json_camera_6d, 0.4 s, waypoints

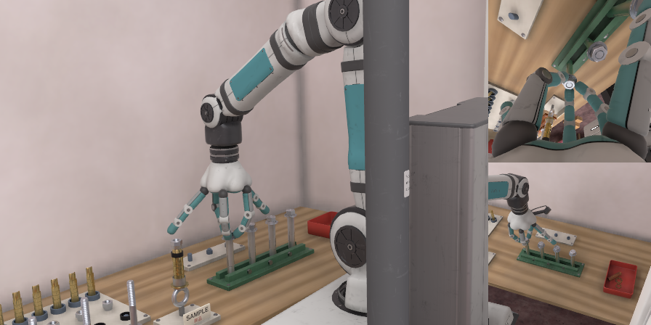R -32 141 1304, 5 98 21, 49 15 -86, 19, tips 0 -17 147, 113 -37 129, 10 14 147, -11 14 147, -113 -36 129. Camera 1337, -5 -98 -20
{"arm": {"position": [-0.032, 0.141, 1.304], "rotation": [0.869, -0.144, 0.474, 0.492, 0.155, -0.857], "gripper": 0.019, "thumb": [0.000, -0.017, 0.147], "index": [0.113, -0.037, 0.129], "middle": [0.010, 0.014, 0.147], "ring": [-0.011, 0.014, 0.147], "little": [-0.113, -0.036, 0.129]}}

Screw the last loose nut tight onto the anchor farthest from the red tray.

{"arm": {"position": [-0.032, 0.142, 1.304], "rotation": [0.918, -0.128, 0.376, 0.394, 0.169, -0.903], "gripper": 0.001, "thumb": [0.000, 0.001, 0.135], "index": [0.106, -0.035, 0.135], "middle": [0.000, 0.000, 0.137], "ring": [0.000, 0.000, 0.137], "little": [-0.107, -0.034, 0.134]}}
